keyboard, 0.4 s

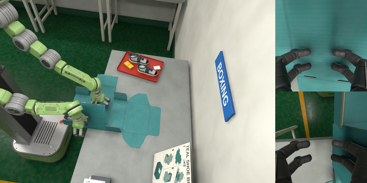R -271 1147 524, 3 100 -2, 17 1 99, 45, tips 18 -30 130, 18 30 131, -18 30 131, -18 -30 130. L -181 1210 746, 12 99 -2, -98 13 13, 44, tips 18 30 131, 18 -30 131, -18 -30 130, -18 31 131. Base. Camera 2014, 6 80 59, 100 -7 0

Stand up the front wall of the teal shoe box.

R> a4 r5 s1 L> z4 ring 0 0 -1
